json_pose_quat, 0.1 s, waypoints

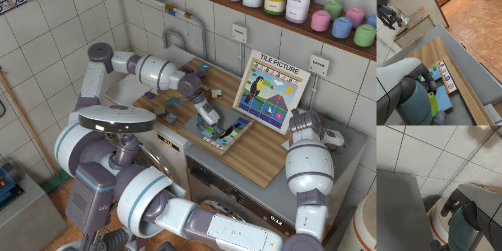R 703 -503 149, 1 -1 -100, 76 -65 1, 37, tips 23 18 142, 23 97 143, 9 54 93. L 592 -6 29, 0 -1 -100, -6 100 -1, 31, tips 23 -23 136, 24 -92 137, 8 -56 78. Base. Camera -248 -791 1314, 46 51 -73, 68 -73 -8
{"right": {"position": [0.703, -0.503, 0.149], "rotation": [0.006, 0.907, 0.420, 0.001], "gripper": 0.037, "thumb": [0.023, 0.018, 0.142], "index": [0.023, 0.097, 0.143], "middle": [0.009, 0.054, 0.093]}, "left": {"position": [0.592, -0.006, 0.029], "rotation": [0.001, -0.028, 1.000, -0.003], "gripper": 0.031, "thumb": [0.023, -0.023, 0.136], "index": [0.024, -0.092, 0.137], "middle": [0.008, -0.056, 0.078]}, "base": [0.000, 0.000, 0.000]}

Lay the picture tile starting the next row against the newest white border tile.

{"right": {"position": [0.703, -0.502, 0.149], "rotation": [0.006, 0.910, 0.415, 0.002], "middle": [0.009, 0.054, 0.092]}, "left": {"position": [0.590, -0.006, 0.026], "rotation": [0.000, -0.020, 1.000, -0.003], "gripper": 0.016, "thumb": [0.023, -0.027, 0.134], "index": [0.024, -0.089, 0.135], "middle": [0.008, -0.056, 0.079]}}
